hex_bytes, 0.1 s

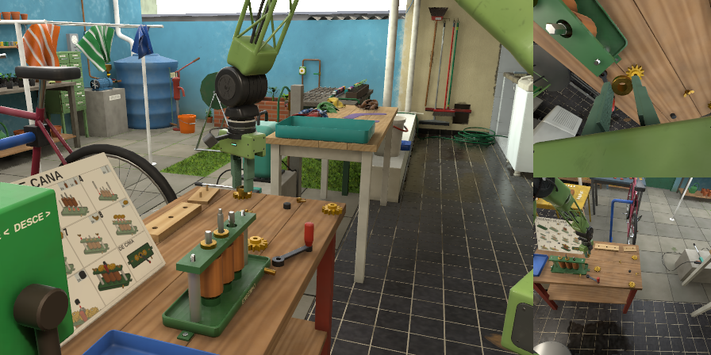R -55 345 1041, 0 100 0, -69 0 72, 31. Base. Camera 524, 0 29 96, 100 0 0

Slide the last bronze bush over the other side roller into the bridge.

8E676079A7FA7FC7C3FFF800800800
